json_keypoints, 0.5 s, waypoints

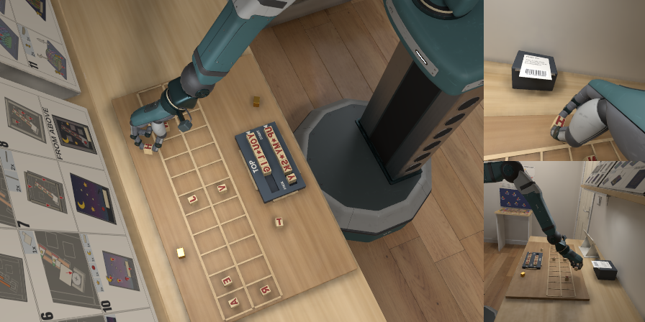R 741 -31 73, 21 32 -92, 85 -53 0, 8, tips 15 31 124, 15 62 125, 7 44 70. Base. Camera 753 526 1206, -17 -35 -92, -92 38 2
{"arm": {"points": [716.4, -69.9, 183.3, 729.5, -23.7, 72.5, 752.9, -38.4, 72.6], "thumb": [14.8, 30.6, 124.0], "index": [15.3, 62.4, 125.2], "middle": [6.5, 43.9, 70.5]}, "base": [0.0, 0.0, 0.000]}

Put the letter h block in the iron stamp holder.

{"arm": {"points": [567.9, 56.0, 205.0, 565.0, 88.6, 89.1, 584.5, 84.3, 89.1], "thumb": [15.1, 33.1, 123.4], "index": [15.2, 60.4, 124.6], "middle": [6.5, 43.8, 70.6]}, "base": [0.1, 0.0, 0.000]}
